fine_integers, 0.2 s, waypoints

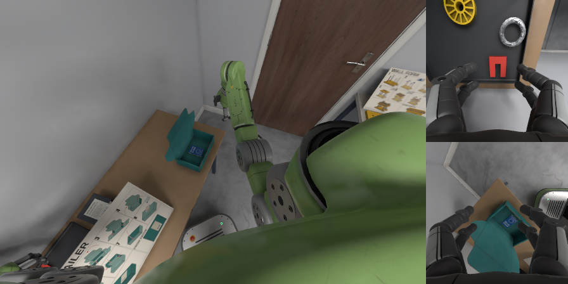R 581 -299 286, 21 0 -98, -98 0 -21, 80, tips 19 -48 147, 18 48 146, -18 48 146, -18 -48 146. L 274 692 71, 0 0 -100, -70 72 1, 69, tips 18 42 147, 18 -43 146, -18 -43 147, -18 43 146. Base. Camera 96 -27 867, 48 -22 -85, -41 -91 0
58058,-29909,28568,-21125,21074,-2231,8030,1876,-4800,14687,1842,4830,14648,-1842,4828,14613,-1842,-4797,14634,27396,69168,7072,11844,-29066,-73,6950,1828,4234,14678,1842,-4316,14648,-1842,-4319,14655,-1842,4327,14639,0,0,0

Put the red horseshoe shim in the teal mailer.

58066,-29871,28574,-21121,21069,-2246,7995,1902,-4730,14711,1842,4755,14648,-1842,4817,14610,-1842,-4811,14638,27197,69308,4116,11875,-29090,31,6050,1828,3730,14678,1842,-3808,14648,-1842,-3812,14655,-1842,3821,14639,7,0,-2
